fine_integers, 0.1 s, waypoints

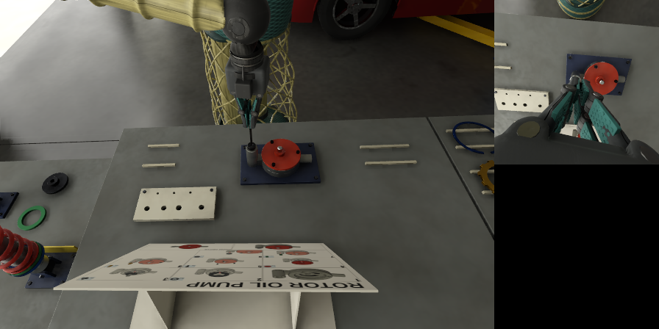R 660 -296 186, -1 0 -100, 60 80 0, 4. Base. Camera 1091 -475 632, -55 20 -81, 42 91 -6
66038,-29610,18595,-10000,-29713,1,401,0,0,0

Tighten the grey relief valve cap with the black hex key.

65787,-30155,18595,-440,-31360,-5,31,-5,1,-5
